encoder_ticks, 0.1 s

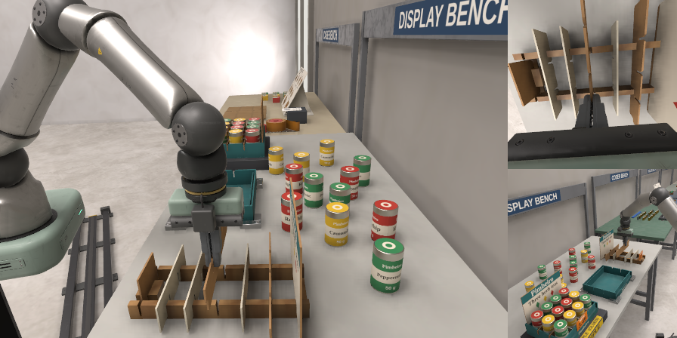R joints 20 37 -26 89 18 58 -127, 485 -351 105, 0 0 -100, 97 -25 0, 2. Torso joints 479. Base. Camera 467 -835 449, 18 91 -36, 98 -21 -5
2276,2473,1748,3066,2258,2703,601,2,479,0,0,2048

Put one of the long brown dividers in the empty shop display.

2214,2426,1738,3126,2246,2689,645,0,479,0,0,2048
